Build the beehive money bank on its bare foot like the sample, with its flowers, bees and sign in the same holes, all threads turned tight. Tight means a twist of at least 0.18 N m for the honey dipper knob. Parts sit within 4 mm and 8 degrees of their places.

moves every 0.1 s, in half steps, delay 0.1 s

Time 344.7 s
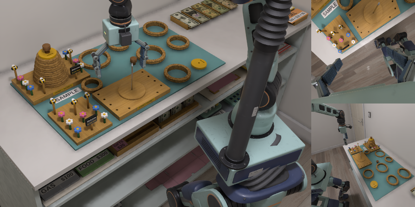C542 R481694503500600500591500541138e563599486

hold
B501499505
B505496518
B509492536
B513488551
B516486560
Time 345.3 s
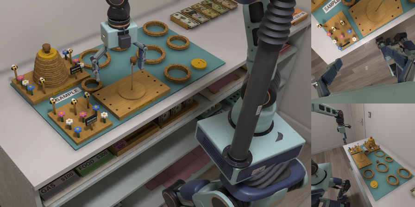C542 R479694496500600500587500549138e563599488

B517486565
B517487563
B514488555
B511490543
B506494526
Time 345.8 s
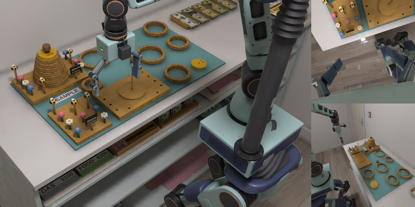C542 R479694482500600500574500567138e562599492

hold
hold
hold
hold
hold
R498508520500500500460
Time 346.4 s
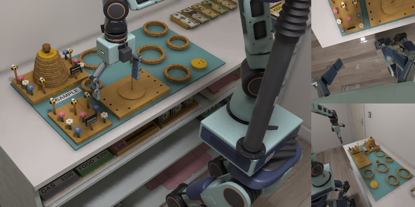C542 R479694481500600500573500568138e562599492

R493516544500500500460
R487524573501500502460
R485532593501500502460
R484534602501500502460
R484536602503500501460
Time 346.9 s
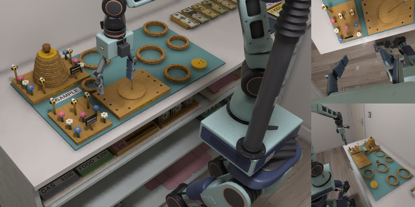C542 R476700498499600500573500568090e558600497

R484536602503500501460
R484534602503500501463
R483536605
R484536602
R484536602503502503500
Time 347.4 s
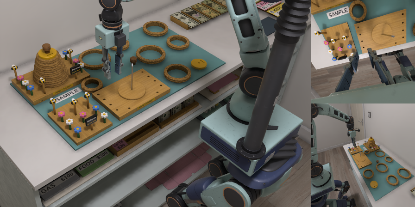C542 R472710526499600501573500568032e549605507

R482534603
R484534602
R484536600
R484536602503500503500
R484534600
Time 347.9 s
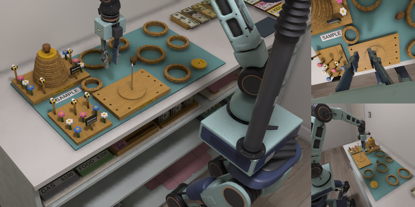C542 R467719554498600502574500568032e540614520

R484534602
R483536605
R484536602503500503500
R484536602
R484536600
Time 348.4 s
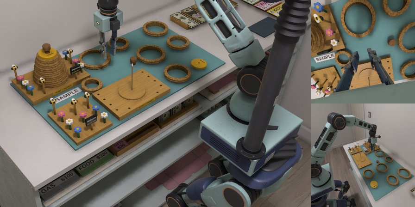C542 R462729582497600504574500568032e532630535

R484536600
R482536601503500503500
R484536596
R489536567
R493532535
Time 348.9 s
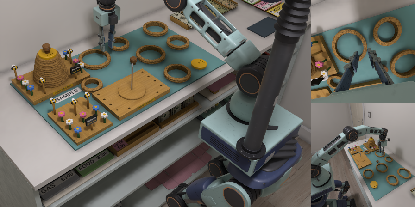C542 R458739609496600504574500568032e526655549

R495516513
hold
hold
hold
hold
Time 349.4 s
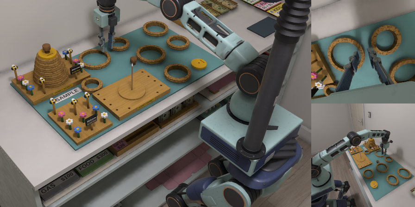C542 R458742611495600505574500568032e525658550

R498508494
R495518489
R496524491
R499524498
R500516500
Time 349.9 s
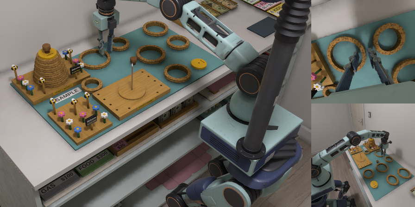C542 R457746610495600505574500568032e525658550

hold
hold
R500502500500500500468
hold
R500500500
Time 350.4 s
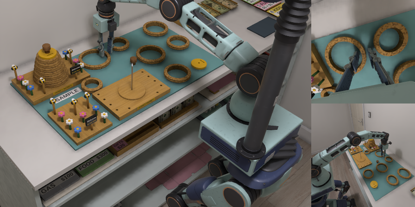C542 R457748610495600505574500568024e525659550

hold
hold
hold
hold
hold
R500480500
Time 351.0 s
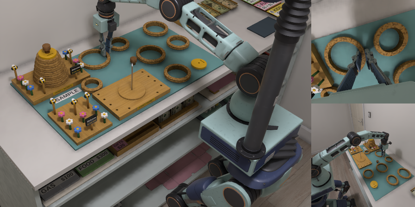C542 R457748610495600505574500568014e525658550

R502458499
R509432490
R519420477
R535426455
R548440439
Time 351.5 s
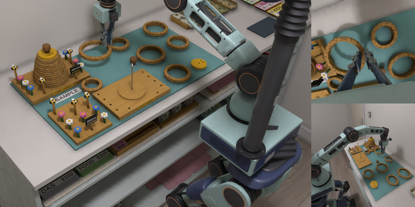C542 R461731605495600506574500568014e530642545

R554448432
R555448429
R556448427
R555448429
R554448432
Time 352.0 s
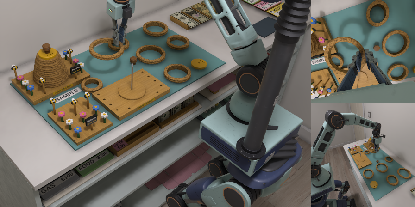C542 R476717586495600506574500568014e544617530

R555448429
R553448430
R553448430
R554450432
R554454432
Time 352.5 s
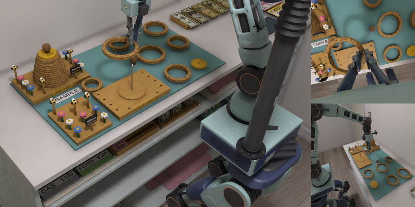C542 R491703567495600506574500568014e561602514

R549480436
R542512445
R525532468
R508534488
R499524498
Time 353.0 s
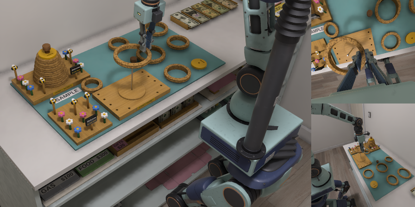C542 R500705555495600505574500568014e569598506

R500510500
hold
R498498501501500502500
R498498501
hold
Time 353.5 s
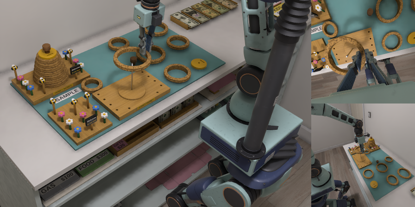C542 R500706555495600506574500568014e568598507

R500504500
R500522500
R501546497
R500574496
R500596494
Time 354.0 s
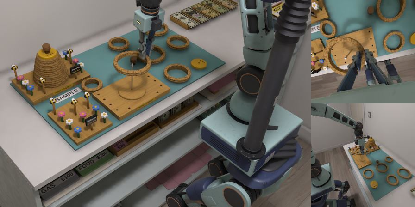C542 R500716555495600505574500568014e565600509

R500602496
R501594497
R499576498
R500558500
R502540499
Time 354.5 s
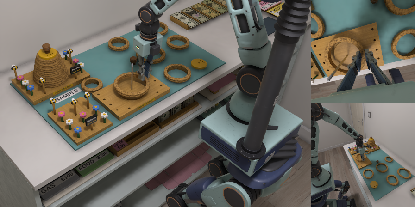C542 R500739554495600505573500568014e554606517

R502524499
R500510500
hold
hold
R500500500500500500512
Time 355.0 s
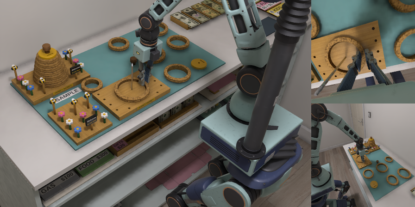C542 R500743554495600505574500568014e552607519

hold
hold
hold
R500488500
R500468500
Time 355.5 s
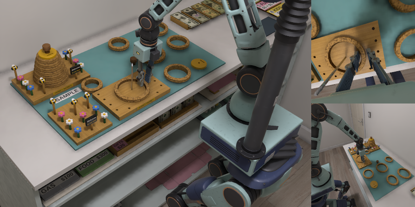C542 R500742554495600505573500568026e553607518

R504458516500500500505
R510458544
R519474572497500499500
R523496592497500497500
R527510601
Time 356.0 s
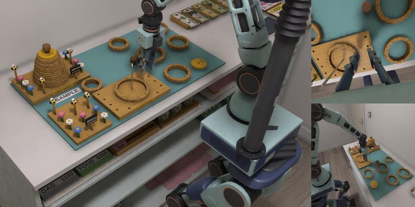C542 R504734568496600504574500568031e557606522

R527514601499500498500
R528512603499500498500
R528514603498500496500
R527512601
R527512601499500498500
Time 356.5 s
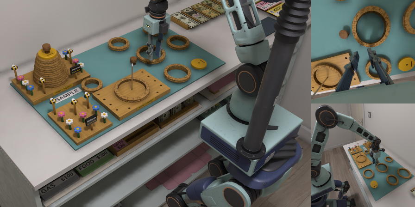C542 R511737596498600502574500568031e555616539

R527512599
R526514602499500498500
R524510588499500498500
R518508564
R509504537
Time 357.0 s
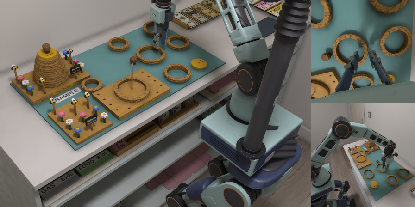C542 R517740620500600500573501568031e556628553

hold
R501500502
hold
R500500500
R498508496
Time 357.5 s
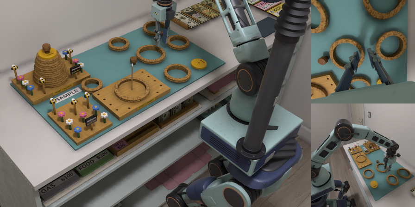C542 R518740622500600500574500568031e556629554

R498520490
R497530488
R498534494
R499528498
R500514500
